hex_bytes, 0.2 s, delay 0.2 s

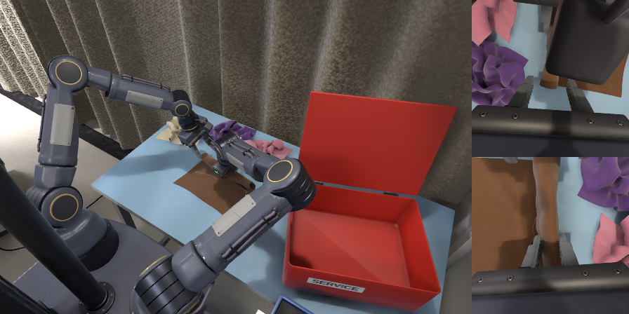R -36 838 743, -6 93 37, 60 -27 75, 25. L -118 779 797, 27 96 5, -61 21 -76, 52. Base. Camera 868, 0 72 70, 100 0 0

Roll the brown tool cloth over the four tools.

8077F67E76B680F798CAF8737D58286AA80D7C4874800800800
